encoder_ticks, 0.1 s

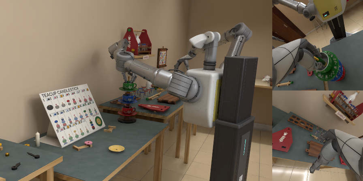R joints 7 145 -31 108 -22 29 156, 502 -487 331, 0 0 -100, 100 0 0, 104, tips 9 -10 133, 25 112 135, 7 113 135, -11 113 131. L joints 100 21 -62 50 129 -109 -89, 644 -32 283, 0 0 -100, 87 49 0, 17, tips 16 -33 134, 26 -66 135, 7 -67 135, -12 -47 60. Torso joints 559. Base. Camera -585 1363 570, 63 -76 -19, -76 -65 5
2130,3693,1690,3272,1801,2377,3819,104,9,-10,133,25,112,135,7,113,135,-11,113,131,3187,2291,1344,2615,3521,813,1038,17,16,-33,134,26,-66,135,7,-67,135,-12,-47,60,559,0,0,2048

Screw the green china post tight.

2130,3694,1690,3272,1801,2377,3820,104,9,-10,133,25,112,135,7,113,135,-11,113,131,3180,2314,1342,2654,3528,856,1096,18,16,-33,134,26,-67,135,7,-67,135,-11,-47,60,559,0,0,2048
